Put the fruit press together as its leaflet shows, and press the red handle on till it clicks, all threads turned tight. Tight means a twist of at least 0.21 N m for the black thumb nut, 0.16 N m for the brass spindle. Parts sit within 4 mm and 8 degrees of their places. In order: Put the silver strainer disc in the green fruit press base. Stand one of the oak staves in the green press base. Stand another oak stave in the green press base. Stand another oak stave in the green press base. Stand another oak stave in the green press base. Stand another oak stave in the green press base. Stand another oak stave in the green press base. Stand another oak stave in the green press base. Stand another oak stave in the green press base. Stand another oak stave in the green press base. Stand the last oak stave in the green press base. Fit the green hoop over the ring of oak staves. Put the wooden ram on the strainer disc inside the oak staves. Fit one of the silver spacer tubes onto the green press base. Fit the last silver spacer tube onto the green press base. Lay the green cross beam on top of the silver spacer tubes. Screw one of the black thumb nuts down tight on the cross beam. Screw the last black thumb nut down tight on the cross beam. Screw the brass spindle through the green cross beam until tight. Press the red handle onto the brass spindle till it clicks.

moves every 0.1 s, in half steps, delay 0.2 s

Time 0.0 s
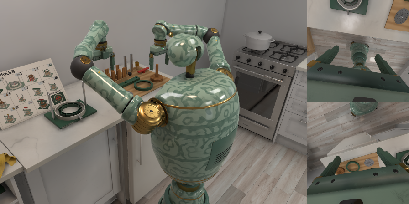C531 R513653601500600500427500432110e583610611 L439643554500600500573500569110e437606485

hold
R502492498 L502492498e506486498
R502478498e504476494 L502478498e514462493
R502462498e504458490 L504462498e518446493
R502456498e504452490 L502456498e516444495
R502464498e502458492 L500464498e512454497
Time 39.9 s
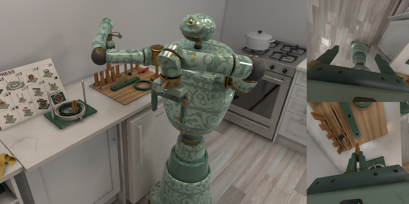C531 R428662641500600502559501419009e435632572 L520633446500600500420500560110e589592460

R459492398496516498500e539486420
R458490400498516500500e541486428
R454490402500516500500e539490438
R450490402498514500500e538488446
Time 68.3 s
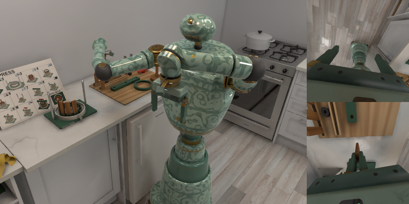C531 R422688624500600502588501453009e445644553 L520633446500600500420500560110e589592460

R467498395498476498500
R452498402498478500500
R438500411500478500500
R426500417500478500500
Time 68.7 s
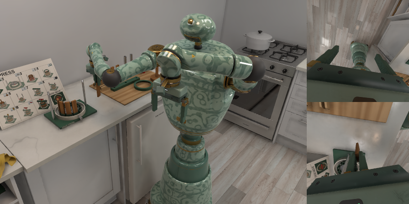C531 R415688598501600501596500471009e456645540 L520633446500600500420500560110e589592460

R423502423498480500500
R429506429498482502500
R450520450498488502500
R473530473498494502500
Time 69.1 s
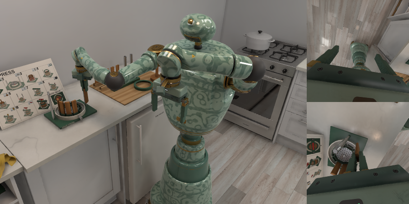C531 R399688581501600501599499486009e457647540 L520633446500600500420500560110e589592460

R490522490
hold
hold
R502500500500498500500
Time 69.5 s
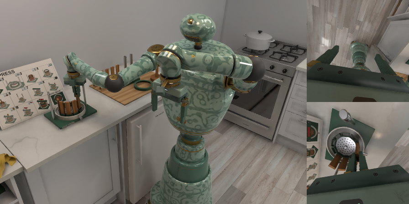C531 R395693578500600501599500489009e457651541 L520633446500600500420500560110e589592460

R500500500
R500500500
R500506502
R500516500
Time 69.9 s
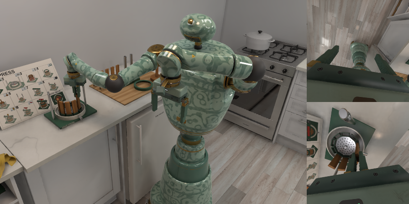C531 R395693577501600501599500490009e457651541 L520633446500600500420500560110e589592460

R500522500
R502522500
R502522502
R500518502
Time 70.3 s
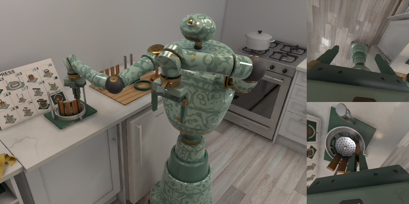C531 R395697577501600501599499490009e457654541 L520633446500600500420500560110e589592460

R500510502
hold
hold
R500504500500500500523
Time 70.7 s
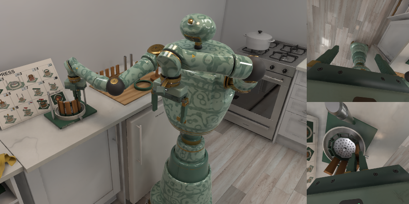C531 R395699577500600501599500490009e457656542 L520633446500600500420500560110e589592460

hold
hold
hold
R502494502
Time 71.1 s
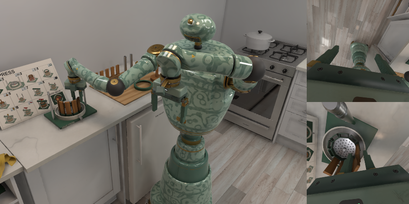C531 R395700577500600501599500490032e458657542 L520633446500600500420500560110e589592460

R502478502
R500456502
R502430510500502500500
R509410524500504500500
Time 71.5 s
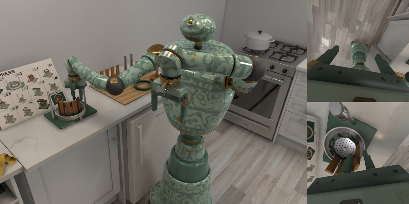C531 R395693578500600501599500490032e457653541 L520633446500600500420500560110e589592460

R516412547500506500500
R521424569500508498500
R526442585500512498500
R528460595502514500500
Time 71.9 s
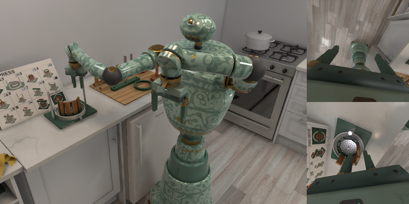C531 R398677587500600501599500485032e453637542 L520633446500600500420500560110e589592460

R530472601502514500500
R531478603500514500500
R533484605500514500500
R533486607502514500500
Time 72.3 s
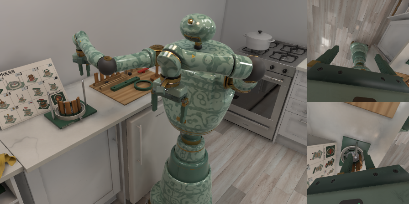C531 R405669609500600500597500475032e446629550 L520633446500600500420500560110e589592460

R531488605502514500500
R531492605500514500500
R533494605500514500500
R533496605502514500500
